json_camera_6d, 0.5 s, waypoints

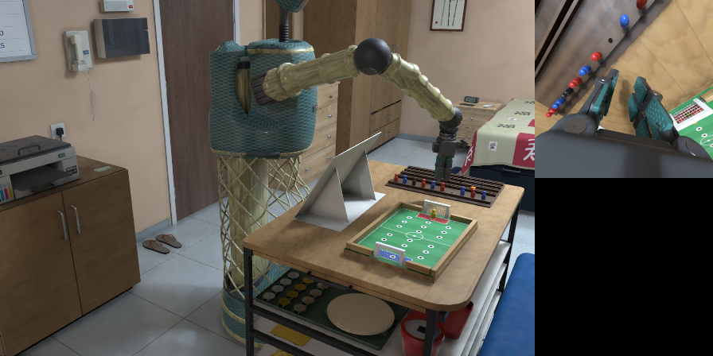R 692 -13 1880, 0 94 34, -14 34 -93, 28. Base. Camera 749, -1 -94 -34
{"arm": {"position": [0.692, -0.013, 1.880], "rotation": [0.991, 0.048, -0.127, -0.136, 0.341, -0.930], "gripper": 0.028}, "base": [0.000, 0.000, 0.000]}

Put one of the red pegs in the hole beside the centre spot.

{"arm": {"position": [0.723, -0.016, 1.941], "rotation": [0.939, 0.116, -0.323, -0.343, 0.325, -0.881], "gripper": 0.028}, "base": [0.000, 0.000, 0.000]}
